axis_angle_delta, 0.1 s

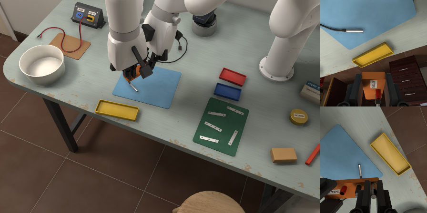R 477 -34 989, 0 0 -100, 91 -42 0, 7. L 401 -20 971, 40 -14 -91, 34 94 0, 29. Camera 949 336 1679, -49 -28 -83, -51 86 1

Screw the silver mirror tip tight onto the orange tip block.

right position: 0.3 -0.2 0.0; rotation: 0.00 0.02 -1.00 31.8; gripper: 0.0
left position: 0.1 -0.1 0.1; rotation: -0.42 -0.87 0.27 0.4; gripper: 0.0
